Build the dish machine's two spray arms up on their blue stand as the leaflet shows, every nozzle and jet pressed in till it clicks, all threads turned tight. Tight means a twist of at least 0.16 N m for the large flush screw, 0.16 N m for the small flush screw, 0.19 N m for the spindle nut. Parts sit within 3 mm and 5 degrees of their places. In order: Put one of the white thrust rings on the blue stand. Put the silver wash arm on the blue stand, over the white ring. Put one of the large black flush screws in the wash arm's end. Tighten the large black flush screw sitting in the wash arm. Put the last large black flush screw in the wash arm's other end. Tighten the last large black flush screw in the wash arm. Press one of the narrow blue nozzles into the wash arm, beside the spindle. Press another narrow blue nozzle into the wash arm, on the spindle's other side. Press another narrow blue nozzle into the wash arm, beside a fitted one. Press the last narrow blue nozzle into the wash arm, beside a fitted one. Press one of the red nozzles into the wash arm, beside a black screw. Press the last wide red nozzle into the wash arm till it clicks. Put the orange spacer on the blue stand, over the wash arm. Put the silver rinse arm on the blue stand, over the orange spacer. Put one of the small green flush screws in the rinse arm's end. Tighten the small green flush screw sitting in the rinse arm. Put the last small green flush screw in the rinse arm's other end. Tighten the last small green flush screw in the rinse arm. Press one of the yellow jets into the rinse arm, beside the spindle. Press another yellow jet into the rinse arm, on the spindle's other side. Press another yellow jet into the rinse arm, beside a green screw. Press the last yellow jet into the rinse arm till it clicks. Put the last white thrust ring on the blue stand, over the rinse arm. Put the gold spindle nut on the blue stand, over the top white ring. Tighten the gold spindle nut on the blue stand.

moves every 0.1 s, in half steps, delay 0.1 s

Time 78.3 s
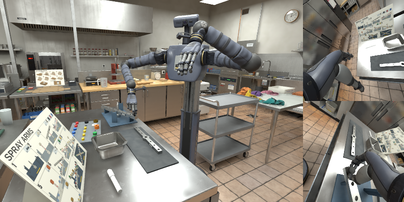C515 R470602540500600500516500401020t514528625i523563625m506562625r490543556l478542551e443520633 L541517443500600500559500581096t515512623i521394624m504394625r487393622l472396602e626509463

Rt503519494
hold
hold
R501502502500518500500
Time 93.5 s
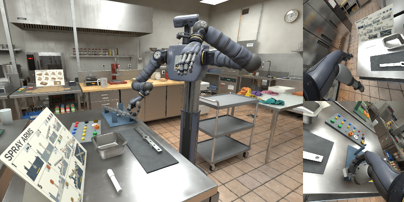C515 R470603541500600500401500485021t515529624i524564625m506565625r490543556l478542551e468564620 L541517443500600500559500581096t515512623i521394624m504394625r487393622l472396602e626508463

Rt501506498i499497499m500498499
Rt499500500i500499500m500499500r500500501l500500501
R498500501500496500500t500498500i500501500m500502500
R500500500500492500500t500497500i500503500m500503500
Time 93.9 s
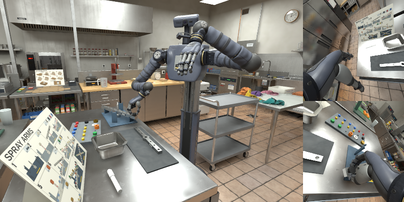C515 R470603540500600500401500484023t515527624i524565625m506565625r490543557l478542552e468564620 L541517443500600500559500581096t515512623i521394624m504394625r487393622l472396602e626508463

R500500500500472500500t500497500i500504500m500505500e478476520
R500500500500436500500t500497500i500504500m500503500
R500500500502412499500i500503500m500502500r500500502l501499502
R501500502502404499500i500502500r500500503l501498503
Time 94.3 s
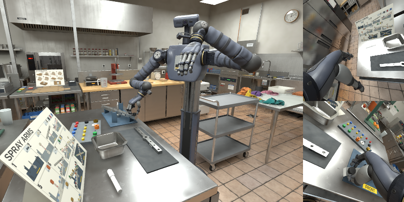C515 R470603540499600501416500446031t515524624i524569625m506570625r490543558l478541552e460555629 L541518443500600500559500581096t515512623i521394624m504394625r487393622l472396602e626509463

R501498502499402498500t500499500m500501500r500498505l501497504
R503498500499402498500r500499504l501498503
R502500499499408498500l501499503e463418528
R500498500499416498500r500500502
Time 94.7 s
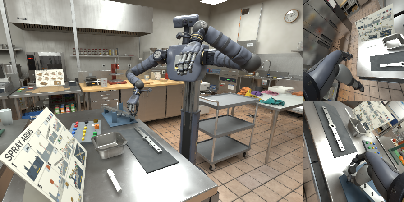C515 R470603541499600501480501402032t515523624i524570625m506571625r490542563l479539557e451537638 L541517443500600500559500581096t515512623i521394624m504394625r487393622l472396602e626509463

R500498500499422498500r500500502l500500502
R500498500499426498500
R497498500499432498500r500500502l500500501
R497500500499434498500r500499501l500500501
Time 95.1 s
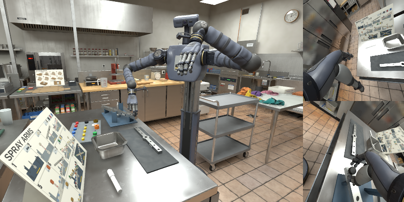C515 R470603541499600501528501404032t515523624i524570625m506571625r490542564l479539559e447528636 L541517443500600500559500581096t515512623i521394624m504394625r487393622l472396602e626509463

R499500498499432498500r500499501
R500498497499428498500r500499501
R502498499500422497500
R502498499502414499500e490516441
